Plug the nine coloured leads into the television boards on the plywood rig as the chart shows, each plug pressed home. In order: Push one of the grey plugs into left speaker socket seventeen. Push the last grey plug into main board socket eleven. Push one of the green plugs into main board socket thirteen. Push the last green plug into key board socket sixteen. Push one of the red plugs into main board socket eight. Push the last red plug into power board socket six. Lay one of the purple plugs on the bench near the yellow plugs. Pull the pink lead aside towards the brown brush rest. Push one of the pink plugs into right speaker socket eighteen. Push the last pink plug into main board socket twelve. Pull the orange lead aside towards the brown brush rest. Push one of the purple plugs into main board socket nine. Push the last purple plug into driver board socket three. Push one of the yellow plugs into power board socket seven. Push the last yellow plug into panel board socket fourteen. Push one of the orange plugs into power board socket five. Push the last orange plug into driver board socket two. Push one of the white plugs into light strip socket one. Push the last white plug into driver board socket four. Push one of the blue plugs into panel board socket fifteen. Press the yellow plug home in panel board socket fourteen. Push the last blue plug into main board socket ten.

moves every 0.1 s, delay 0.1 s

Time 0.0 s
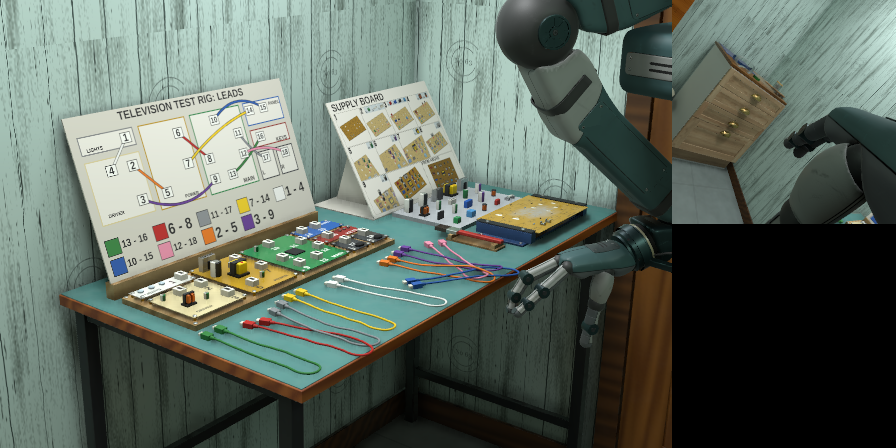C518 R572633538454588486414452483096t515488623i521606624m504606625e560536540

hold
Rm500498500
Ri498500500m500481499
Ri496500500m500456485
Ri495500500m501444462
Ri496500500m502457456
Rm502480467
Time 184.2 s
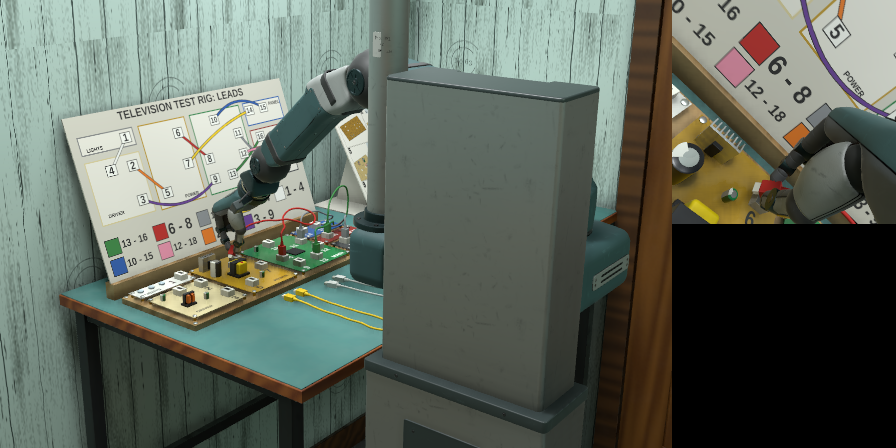C518 R449664705503599514427492568002t515534625i517558626m507545563e517565622

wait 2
R502496501
R505492503500501500500
R507492506
R508494507501502501500
R505497505
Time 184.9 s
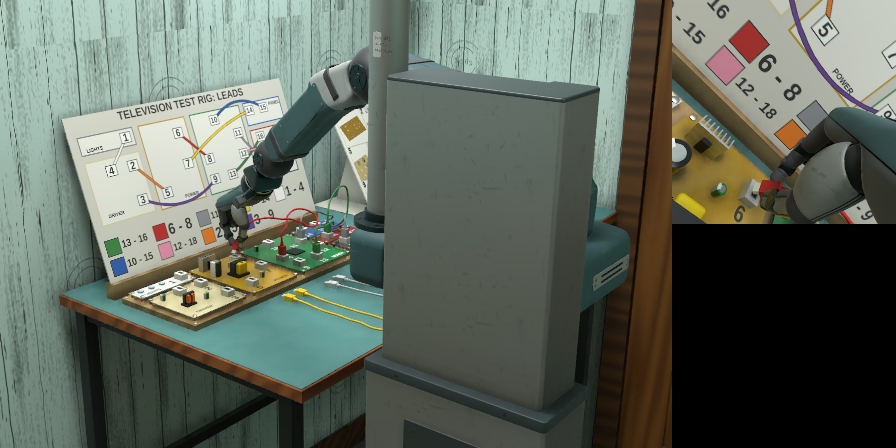C518 R452662707503599515429492569002t515534625i517558626m507545563e519563623

R502498502
hold
hold
R499503499501496496500
R498505498501492493500
R497506499501494494500
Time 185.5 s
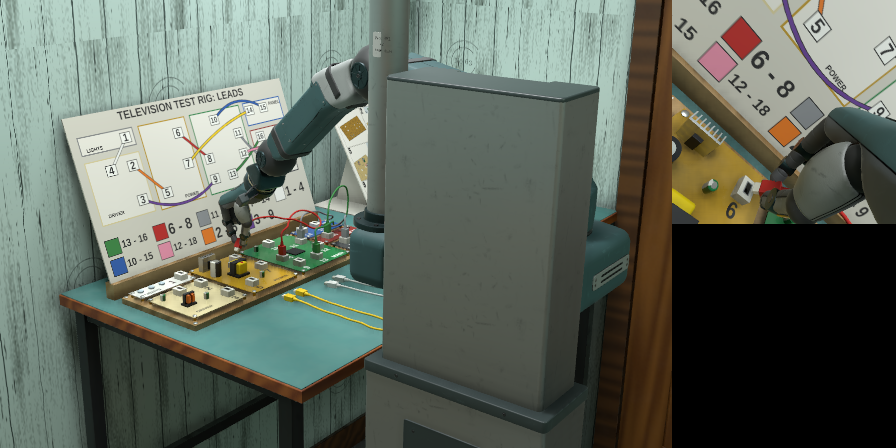C518 R452662707507598516425494566002t515534625i517558626m507545563e518565623

R498504501
R499503502
R499502502
R500502500500500500500
R501502497
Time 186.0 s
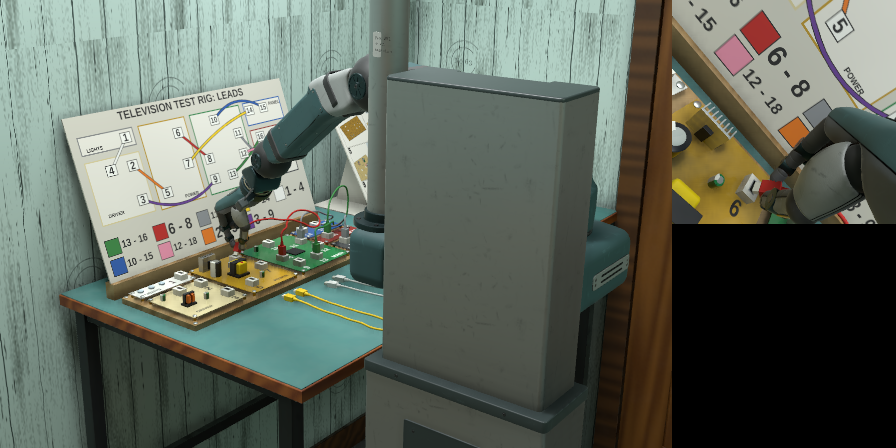C518 R451664708508598516423496564002t515534625i517558626m507545563e518568623

R499501495
R496500494499500501500
R496500494499501501500
R496501495498502501500
R496501496497503502500
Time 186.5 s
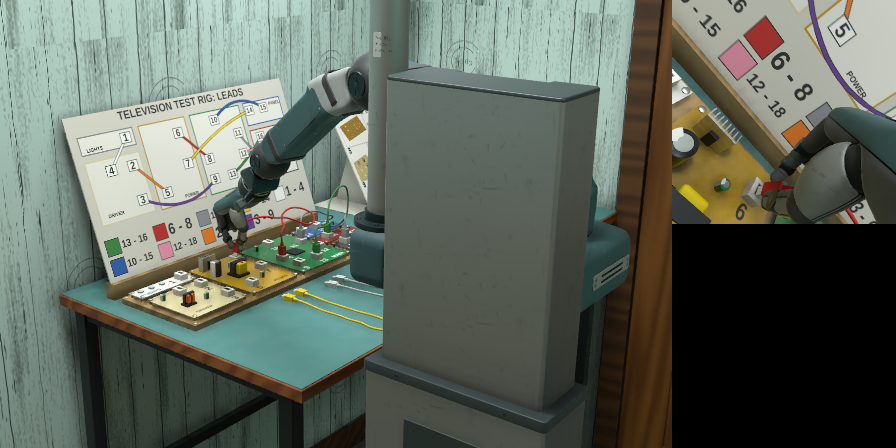C518 R450664705507599515424495565002t514535624i517558626m507545563e517566622

R497501496497504503500
R497501498498503502500
hold
R500501500
R502501500
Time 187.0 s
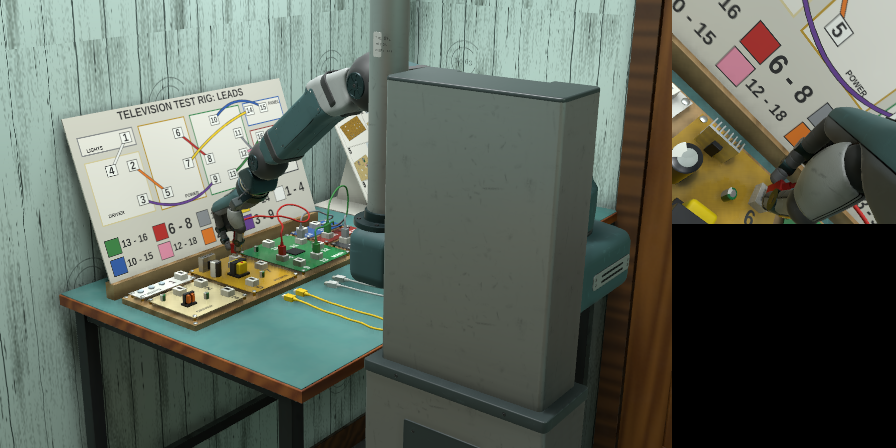C518 R449664705505599512427496568002t513535624i517558626m507545563e517567622

hold
hold
hold
R499501499499501501500
R499502499t503515496i501485495
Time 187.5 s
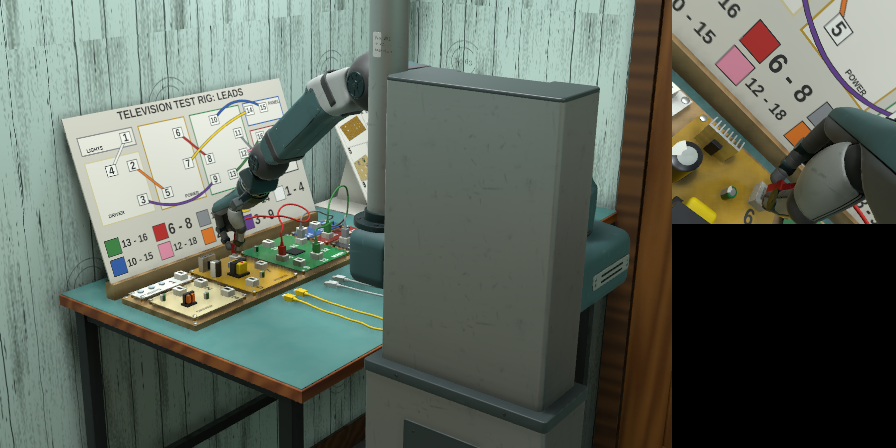C518 R450664705505599512427495568002t513535624i517558626m507545563e517567622

R500502498501498499500
R502503498503496498500
R502503499500500500500
R501503500497505503500
R500504501498504502500
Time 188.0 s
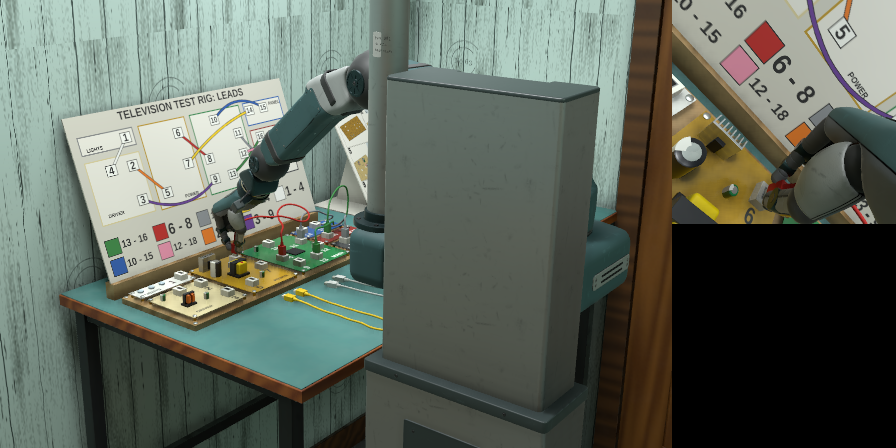C518 R450664704504599512428495569001t513535625i516559626m507545563e517566622

R500504502502499500500
R501505500503496498500
R502505498503496498500
R501505499501500501500
R501506501499503503500
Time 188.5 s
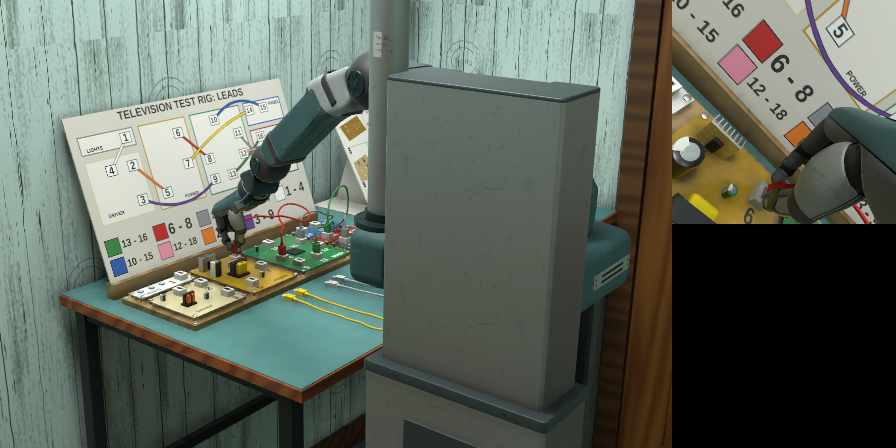C518 R450664705504599516425493566001t513535625i516558626m507545563e517566622

R501506501498503502500
hold
hold
R501505500
Rt504516495i503483494
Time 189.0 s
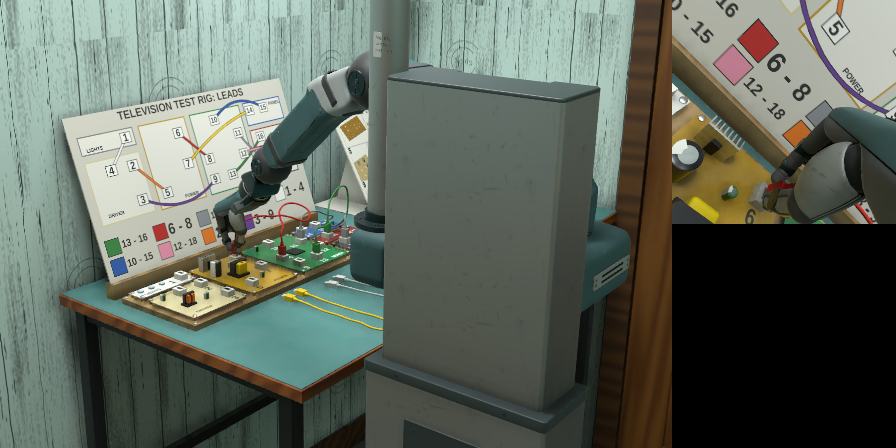C518 R450665705502599514428492569001t513535625i516558626m507545563e517566622

R500505499502497498500t504519494i503481493
R498506498505493496500t504519493i504480492
R499507499
R501507500499501500500
R503507500499502501500
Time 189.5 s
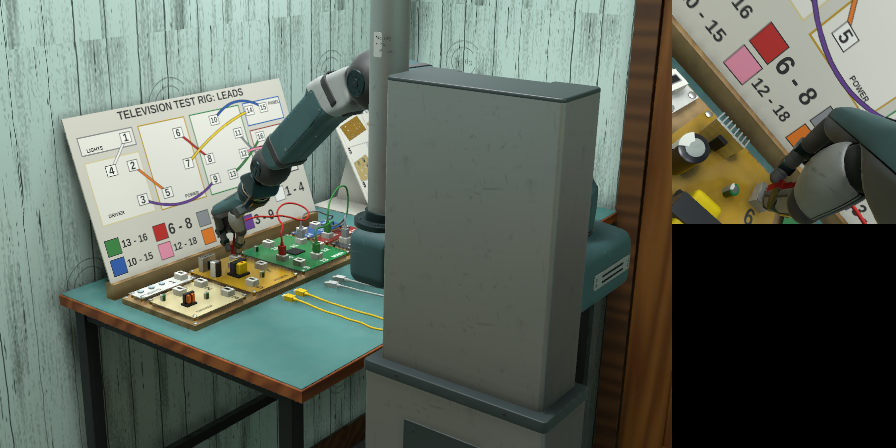C518 R450665704505598519424492564000t513543622i519548623m507545563e517566622

R503505500501498499500t504504499i499498499
R501505501501498499500t504498501i498503501m500499502
R499505502499502501500m500499503
R498504502t505493503i497509503m500499507
R499502501500499499500i498504503m500499510
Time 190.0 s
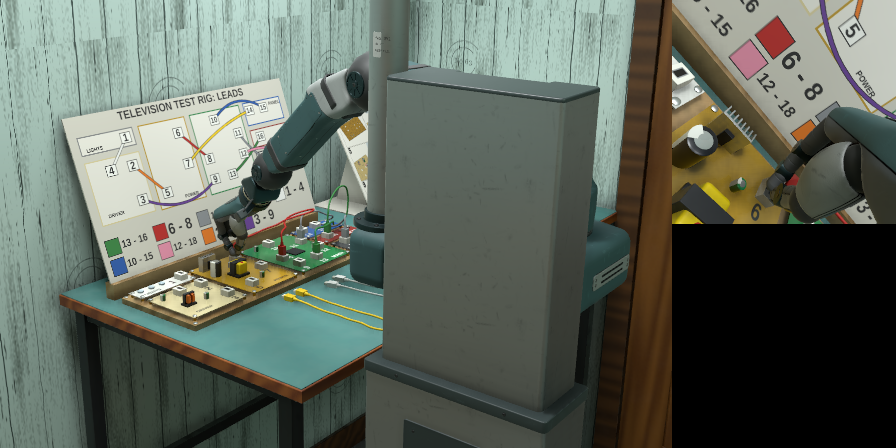C518 R450667705504598518425491565000t510542622i518548623m507544565e517567622

R500503500
Ri500499501
Rt504504500i500498499m500500501
Rt504508498i501494497m500500497
Rt504509498i501493497
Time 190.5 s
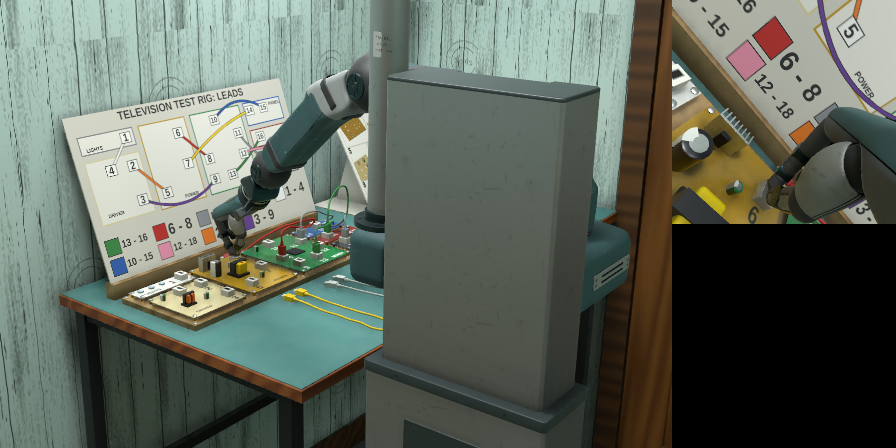C518 R450666705505598518424492564000t511541623i517551625m507543574e517567622

Rt505509497i502492497m500500497
Rt505510497m500500497
R502498500500501500500t505506498i501495498m500500498
R505489500t504497500i499504500m500500501
R510479501500502500500t503489501i498513501m500500504
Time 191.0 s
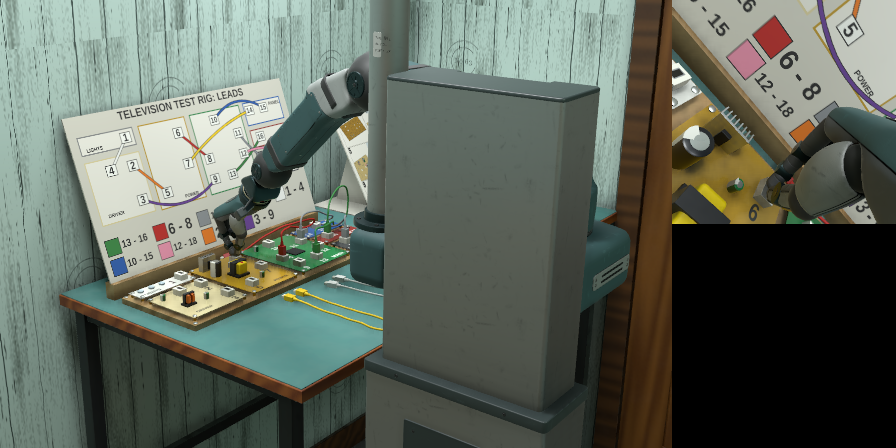C518 R451664705505598518424492565000t513540623i517552625m507543570e517565622

R515473502500502500500t503488501i498514501m500500505
R519472505499504500500t501490501
R522472508496506500500i499505500
R524472514492510501500
R525474520489514501500
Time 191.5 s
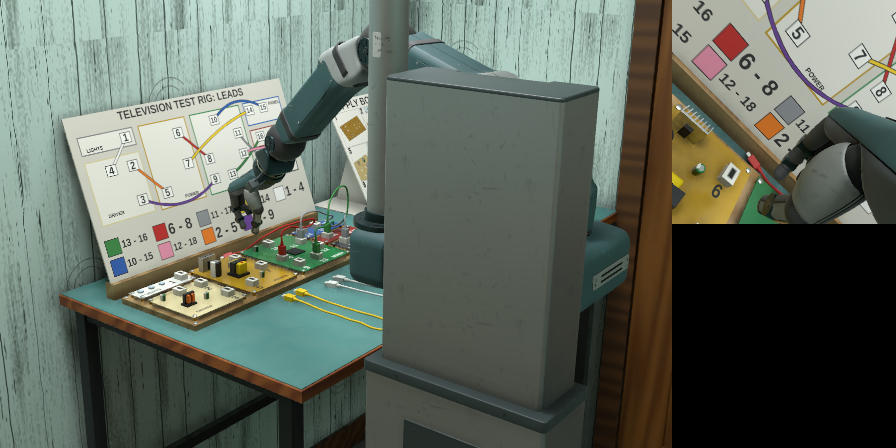C518 R460651708505599512431495572010t515529624i515564625m507543575e523552622

R518481517491512501500
R509491509
hold
R501500500
hold
